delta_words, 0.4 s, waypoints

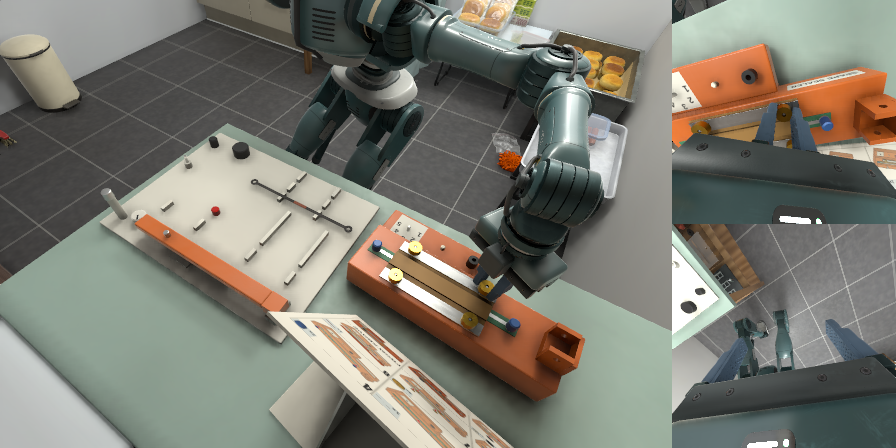R -372 293 911, 0 100 0, -64 0 77, 110. L 246 479 260, 0 100 0, 46 0 -89, 20. Base. Camera 561, 2 79 62, 100 -2 0

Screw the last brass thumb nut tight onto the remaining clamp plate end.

R right 0 L left 1 cw 53 close 20 B500500500
